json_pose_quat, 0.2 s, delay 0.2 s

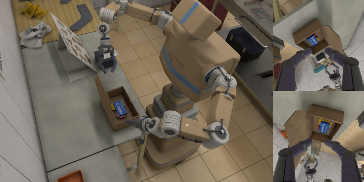R 457 -160 211, 17 60 -78, -97 -5 -24, 28, tips 0 -23 146, 0 22 146. L 479 200 212, 16 -66 -74, 86 -28 43, 30, tips 0 23 146, 0 -23 146. Base. Camera 741 679 1189, -30 -52 -80, -90 44 5
{"right": {"position": [0.457, -0.160, 0.211], "rotation": [0.296, -0.711, 0.622, 0.142], "gripper": 0.028, "thumb": [0.000, -0.023, 0.146], "index": [0.000, 0.022, 0.146]}, "left": {"position": [0.479, 0.200, 0.212], "rotation": [0.343, 0.792, 0.491, -0.114], "gripper": 0.030, "thumb": [0.000, 0.023, 0.146], "index": [0.000, -0.023, 0.146]}, "base": [0.000, 0.000, 0.000]}

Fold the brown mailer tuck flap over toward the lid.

{"right": {"position": [0.493, -0.159, 0.249], "rotation": [0.337, -0.665, 0.618, 0.249]}, "left": {"position": [0.507, 0.183, 0.249], "rotation": [0.365, 0.722, 0.541, -0.233], "gripper": 0.031, "thumb": [0.000, 0.024, 0.146]}, "base": [0.000, 0.000, -0.001]}
